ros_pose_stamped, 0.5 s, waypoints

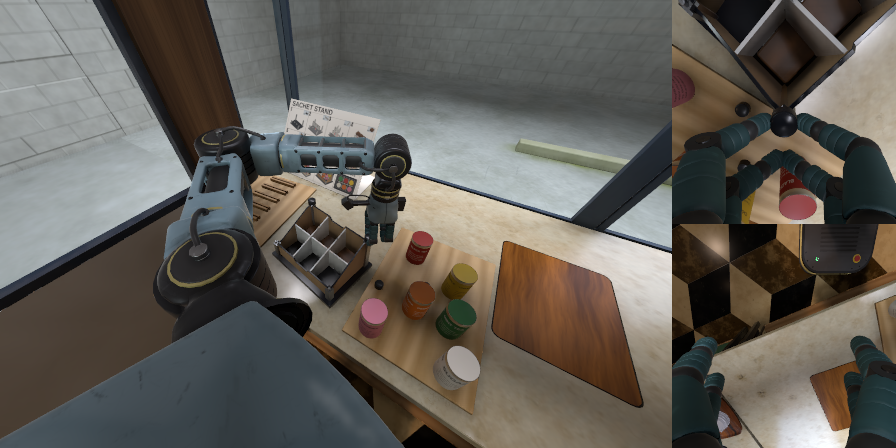R 343 -329 334, 0 0 -100, 0 100 0, 112, tips 19 -66 131, 19 66 131, -19 66 131, -19 -66 131. L 402 321 134, -1 0 -100, 55 83 -1, 17, tips 19 16 130, 19 -17 130, -19 -6 128, -19 4 128. Base. Head 55 45. Camera 100 67 563, 40 58 -71, 82 -57 0
right_pose: {position: {x: 0.3431, y: -0.3285, z: 0.3336}, orientation: {x: 0.000, y: -1.000, z: 0.000, w: 0.001}}
right_gripper: {position: 0.1117}
right_thumb: {thumb_x: 0.0186, thumb_y: -0.0659, thumb_z: 0.1312}
right_index: {index_x: 0.0186, index_y: 0.0657, index_z: 0.1312}
right_middle: {middle_x: -0.0186, middle_y: 0.0657, middle_z: 0.1312}
right_ring: {ring_x: -0.0186, ring_y: -0.0657, ring_z: 0.1312}
left_pose: {position: {x: 0.4021, y: 0.3212, z: 0.1340}, orientation: {x: -0.288, y: -0.958, z: 0.001, w: 0.004}}
left_gripper: {position: 0.0171}
left_thumb: {thumb_x: 0.0188, thumb_y: 0.0164, thumb_z: 0.1297}
left_index: {index_x: 0.0186, index_y: -0.0168, index_z: 0.1300}
left_middle: {middle_x: -0.0186, middle_y: -0.0061, middle_z: 0.1279}
left_ring: {ring_x: -0.0186, ring_y: 0.0039, ring_z: 0.1276}
base: {forward: 0.0000, left: 0.0000, turn_left: 0.000}
head: {pan: 0.961, tilt: 0.786}

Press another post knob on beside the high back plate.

right_pose: {position: {x: 0.3427, y: -0.3292, z: 0.3334}, orientation: {x: 0.000, y: -1.000, z: 0.001, w: 0.000}}
left_pose: {position: {x: 0.4077, y: 0.3143, z: 0.1451}, orientation: {x: -0.302, y: -0.953, z: 0.001, w: 0.003}}
left_gripper: {position: 0.0367}
left_thumb: {thumb_x: 0.0186, thumb_y: 0.0276, thumb_z: 0.1304}
left_index: {index_x: 0.0186, index_y: -0.0271, index_z: 0.1304}
left_middle: {middle_x: -0.0186, middle_y: -0.0218, middle_z: 0.1297}
left_ring: {ring_x: -0.0186, ring_y: 0.0213, ring_z: 0.1296}
base: {forward: 0.0000, left: 0.0002, turn_left: 0.000}
